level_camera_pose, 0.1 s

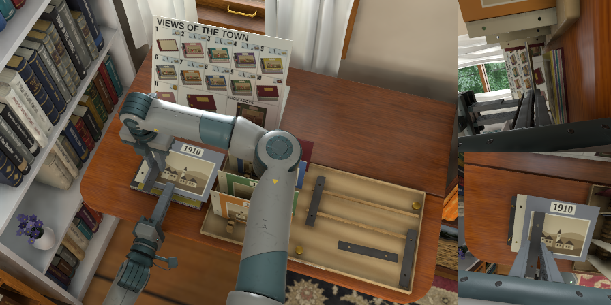R -252 1182 640, 0 100 0, 95 0 -32, 23. L -222 1239 592, 31 0 95, 0 100 1, 4. Base. Camera 1305, -4 87 49, 100 4 0
R437796410500600500595500468023 L445810398531500595500600501004 B500500500

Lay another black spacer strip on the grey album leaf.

R430800411500600500595500468000 L445810398531499595500600501000
